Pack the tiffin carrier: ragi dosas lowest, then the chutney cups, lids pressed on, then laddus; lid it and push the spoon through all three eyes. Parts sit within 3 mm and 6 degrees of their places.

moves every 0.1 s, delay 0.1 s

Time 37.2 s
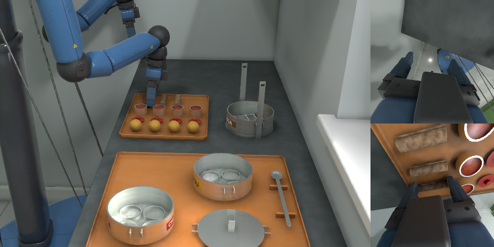C527 R473665618487599501493500400078e421613564 L450634706513599511514509401094e387612653

hold
R500500500500500500497
hold
hold
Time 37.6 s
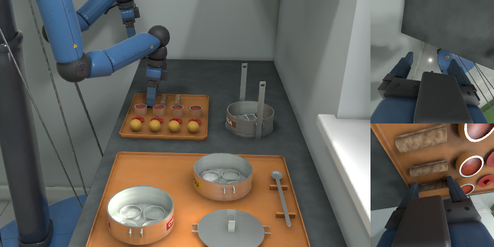C527 R473665618487599501493500400074e421613564 L449634706513599511514509401094e387612653

R500500500500500500497
hold
hold
R500500500500500500497
hold
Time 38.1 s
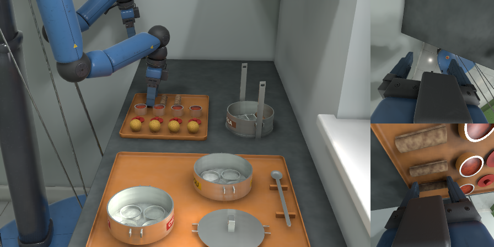C527 R473665618487599501493500400071e421613565 L449634706513599511514509401094e387612653

hold
R500491500500500500497
R502480499501499499500
R511471495502498498500
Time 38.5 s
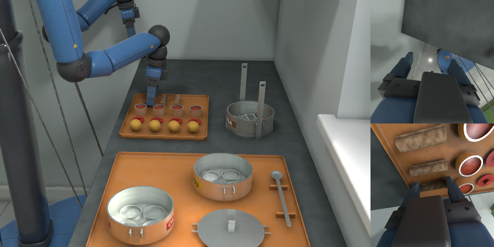C527 R473663618487599501493500400068e421613565 L450635706513599511514509401094e387612653

R521467489502497497500
R533474481502496496497
R542486476501496497496
R545492473500496497508
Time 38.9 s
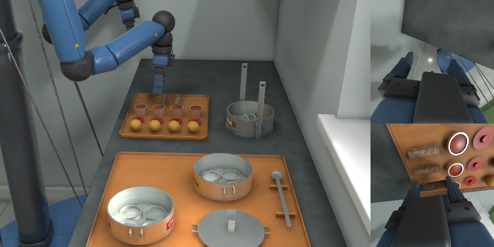C527 R482651613492600504497504400066e425612565 L449634706513598511514509401094e387612653

R546493473500495497508
R546493473499495498500
R545492473498495498500
R545492473498495499500
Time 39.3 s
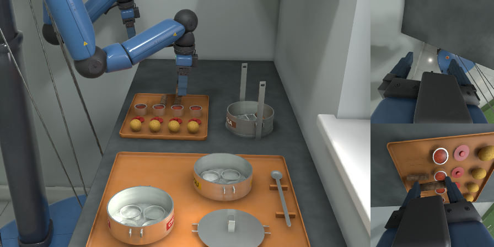C527 R502647601495600504504504400065e435610567 L450634706513598511514509401094e387612653

R545492472498496500500
R545492472498496502500
R545493473498495503500
R545494473498495503500
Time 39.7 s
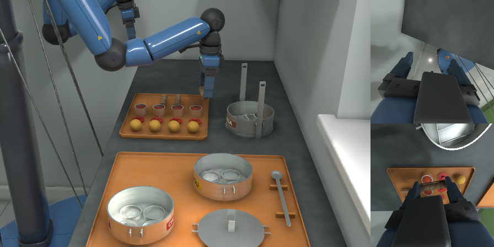C527 R522644589493600501511501401065e451604567 L449634706513598511514509401094e387612653

R543497474499496503500
R539505477499496502500
R533513482499496501500
R520515490
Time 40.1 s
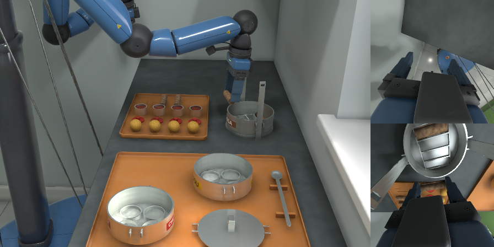C527 R541644577488599498518500402064e469593565 L450634706513598511514509401094e387612653

R508514496500499499500
R501509500
hold
hold
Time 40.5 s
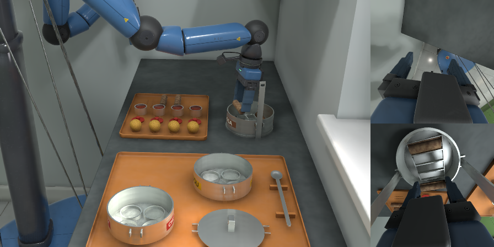C527 R547649574488599498521500402064e474588565 L450635706513599511514509401094e387612653

hold
hold
R499508500
R499516500
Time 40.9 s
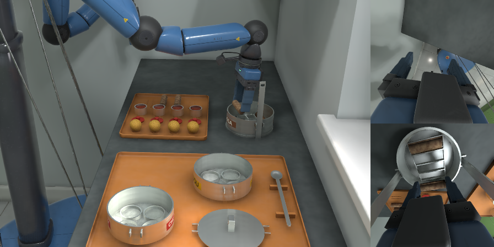C527 R546650574488599498521500402064e474589565 L450634706513599511514509401094e387612653

R499522500
R500524500
R500520500
R500512500500500500515
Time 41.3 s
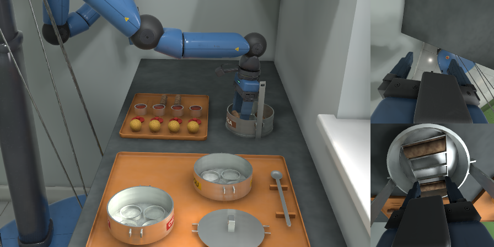C527 R546660574488599498521500402064e475588565 L450634706513599511514509401094e387612653

R500505500
hold
hold
hold
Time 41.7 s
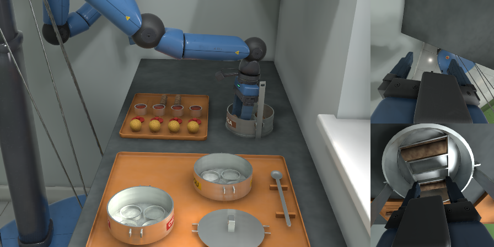C527 R546662574488599498521500402074e476587565 L450634706513599511514509401094e387612653

hold
hold
hold
R500491500
R500480500
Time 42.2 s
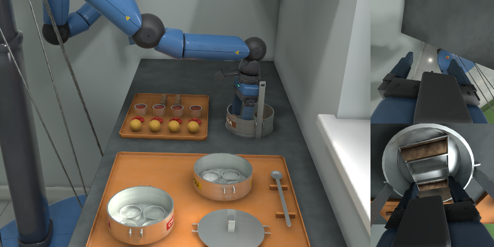C527 R546662574488599498521500402079e476587565 L450635706513599511514509401094e387612653

R500466500500501499500
R497457502500502499506
R484466511501503498500
R470482520501505496500
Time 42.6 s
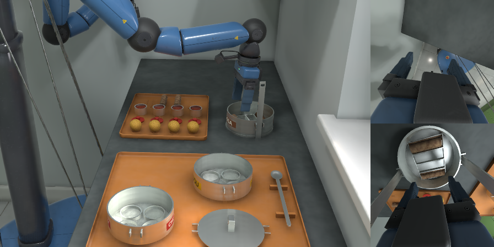C527 R545646575490599498519500402079e473590565 L450634706513599511514509401094e387612653

R460496526501506496500
R457503528501505496500
R456507529500505496500
R456507529500505497500
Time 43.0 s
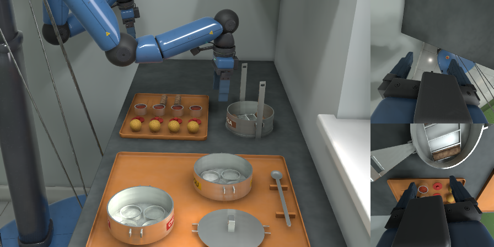C527 R531644585496600500512500401085e457601567 L450635706513599511514509401094e387612653

R456507528501505497500
R457506528501505496500
R457506528500505496500
R456506528500505497500
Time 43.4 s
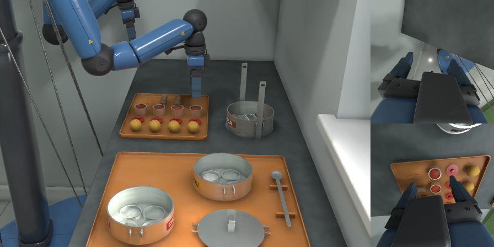C527 R509648599503600500503500400085e439609568 L450635706513599511514509401094e387612653

R456506528501505497500
R457506528501505496500
R460507526500504496500
R465507523500504497500
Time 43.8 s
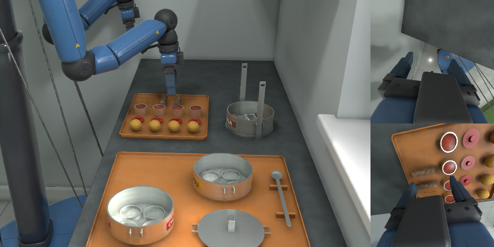C527 R490650612510600499495500400085e425612565 L449634706513599511514509401094e387612653

R477509515
R490511507500501500500
R497508502
hold
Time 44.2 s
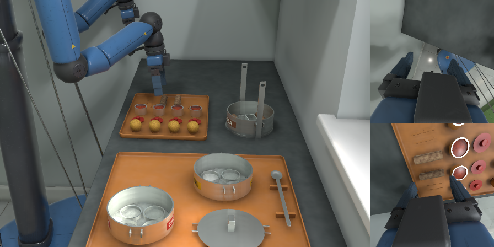C527 R481654618512599498492499400085e419613563 L449634706513598511514509401094e387612653

R500500500501500500500
hold
R500499500
hold
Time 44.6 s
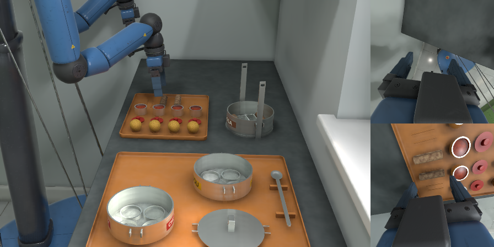C527 R481655618512599499491500400085e419613563 L450634706513599511514509401094e387612653

hold
hold
R500506500
R500512500
R500517500
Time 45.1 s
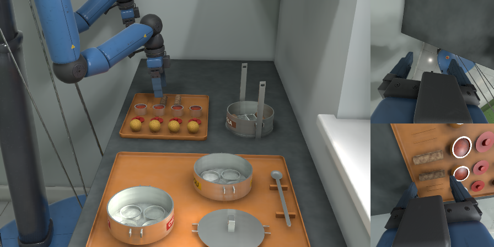C527 R481656618512599499492500400085e419613563 L450635706513599511514509401094e387612653

R500520500
R500517500500499499500
R500511500
R499505500500500500500
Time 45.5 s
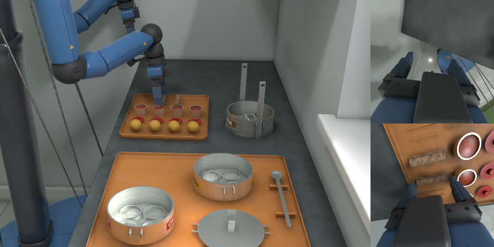C527 R482664618512599499492500400085e418613562 L450634706513599511514509401094e387612653

hold
hold
R500499500500500500497
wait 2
R500500500
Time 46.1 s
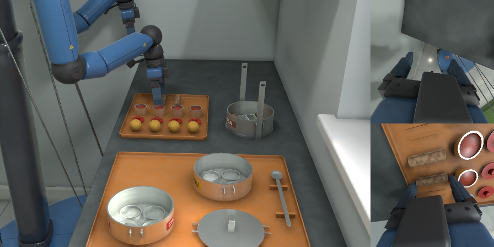C527 R481665618512599499492500400085e418613562 L450634706513599511514509401094e387612653

R500500500500500500497
hold
R500500500500500500497
hold
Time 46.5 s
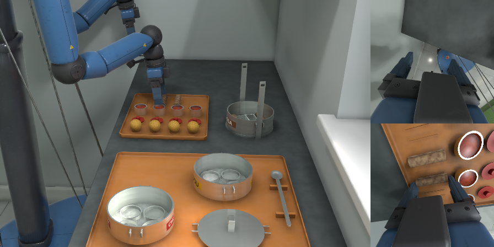C527 R481665618512599499492500400079e418613562 L450634706513599511514509401094e387612653

R500500500500500500497
hold
hold
R500500500500500500497
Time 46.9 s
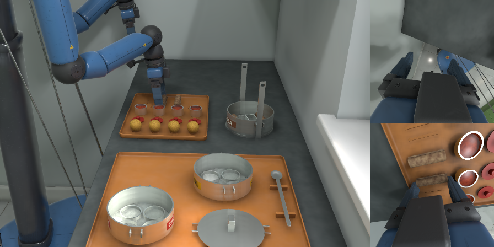C527 R481665618512599499492500400074e418613562 L450634706513599511514509401094e387612653

hold
hold
R500500500500500500497
hold
hold
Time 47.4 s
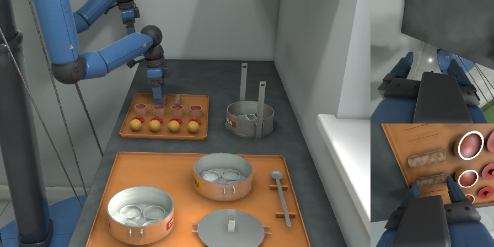C527 R481665618512599499492500400070e418613562 L449634706513599511514509401094e387612653

R500500500500500500497
hold
R500498500
R500490500
R502481499500499500497
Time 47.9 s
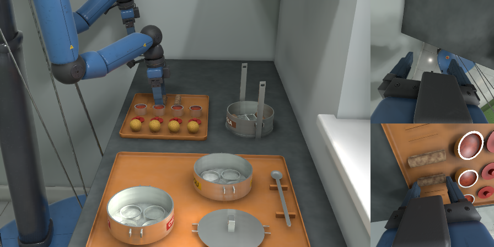C527 R481665618512599499492500400068e418613562 L450635706513599511514509401094e387612653

R510472493500498500496
R519468485500497500508
R530478476500496500508
R539490470499496500500
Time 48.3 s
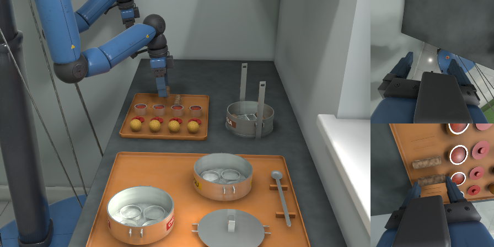C527 R486653615512599500495501400065e420613563 L449634706513598511514509401094e387612653

R542496467499496500500
R542497467500495500500
R542497467500495499500
R542496467499496499500
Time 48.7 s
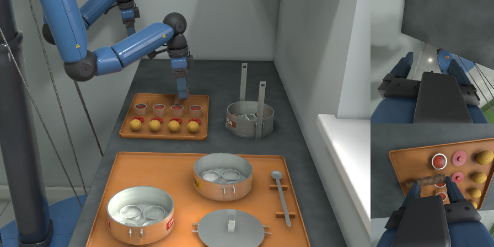C527 R503650600511599501502501400065e428612564 L450635706513599511514509401094e387612653

R542496467499496499500
R542496467500495500500
R542496468500495500500
R543496469499496499500
